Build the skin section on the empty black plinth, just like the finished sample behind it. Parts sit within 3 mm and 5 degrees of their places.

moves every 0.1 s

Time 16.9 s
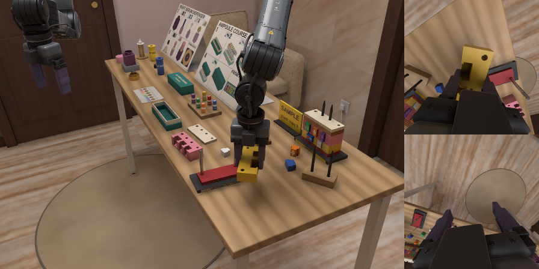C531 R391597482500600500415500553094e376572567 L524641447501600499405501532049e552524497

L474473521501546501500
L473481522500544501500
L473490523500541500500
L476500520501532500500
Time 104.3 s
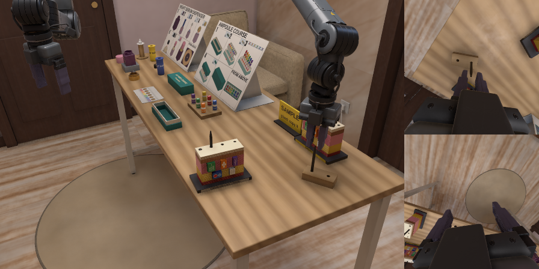C531 R391597482500600500415500553094e376571567 L573640460500600500417500556021e555530519

L500523500
L500522500
L500517500
L500512500500500500479
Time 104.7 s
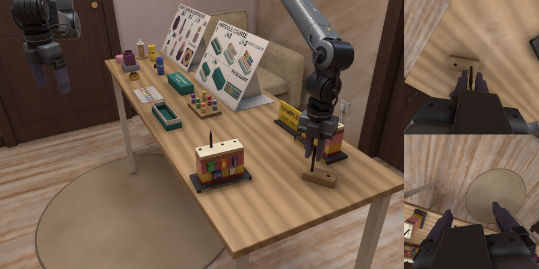C531 R391597482500600500415500553094e376571567 L573649459500600500417500556021e552535515

hold
L500501500
hold
hold
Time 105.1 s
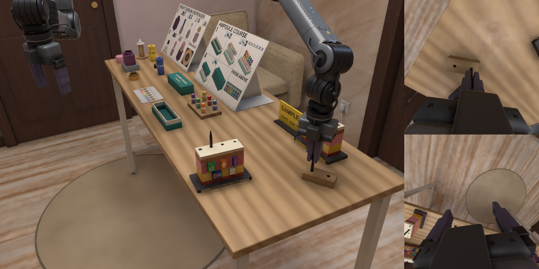C531 R391597482500600500415500553094e376571567 L573650459500600500417500556007e551536514

hold
hold
L500496500
L500490500
L500482500
